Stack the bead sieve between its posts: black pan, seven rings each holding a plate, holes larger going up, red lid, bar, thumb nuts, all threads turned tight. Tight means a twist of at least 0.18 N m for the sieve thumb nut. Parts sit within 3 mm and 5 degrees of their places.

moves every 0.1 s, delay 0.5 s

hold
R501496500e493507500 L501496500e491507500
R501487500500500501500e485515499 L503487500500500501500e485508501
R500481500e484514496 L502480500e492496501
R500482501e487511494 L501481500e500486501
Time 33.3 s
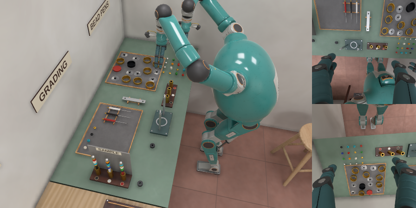C548 R551731580500600500477500403126t500425646i512574647m488574647e578686648 L515699507500600501524499597126t500575645i512426647m488426647e549671448

R500489501e489513494 L499489500e501488501
R498500501500500499500e489517494 L496501501500500499500
Re492513496 L496505501
L498502500500500499500
hold
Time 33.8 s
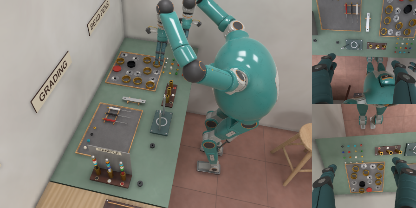C548 R551725580499600500477500403126t500425646i512574647m488574647e574690647 L516692507499600501524499597126t500575645i512426647m488426647e545672448

hold
B500500501
B500500506
B500500515
B500501525
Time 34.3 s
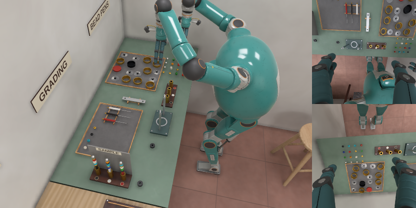C548 R551724580500600500477500403126t500425646i512574647m488574647e570696645 L515692507500600501524499597126t500575645i512426647m488426647e545669449

B499501535
R500500499 B499501544
B499501552
B499501560
B499501566
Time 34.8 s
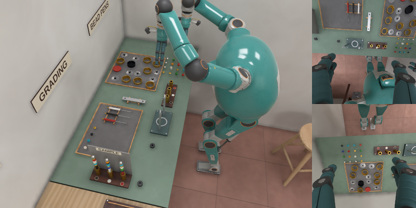C548 R549724577500600500480500402126t500425646i512574647m488574647e567696644 L516692503500600501521499598126t500575645i512426647m488426647e547669447

B499502571
B499502575
B499502578
B499502580
B499501580
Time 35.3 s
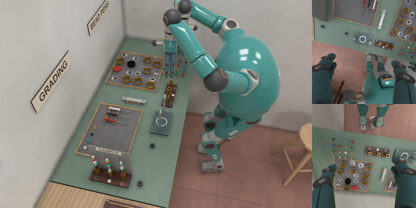C548 R543724560500600500499500400126t500425646i512574647m488574647e550696630 L524692481500600501502499600126t500575645i512426647m488426647e564669432

B499501577
B499502575
B499502572
B499501567
B499501561
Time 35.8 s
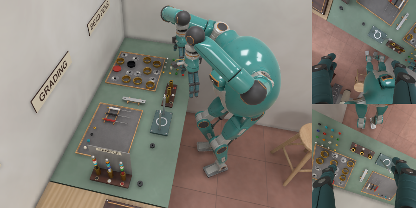C548 R540724529500600500531500405126t500425646i512574647m488574647e522696595 L548692448499600501470499595126t500575645i512426647m488426647e604669414

B499501554
B499501546
B500501536
B500501527
B500501517
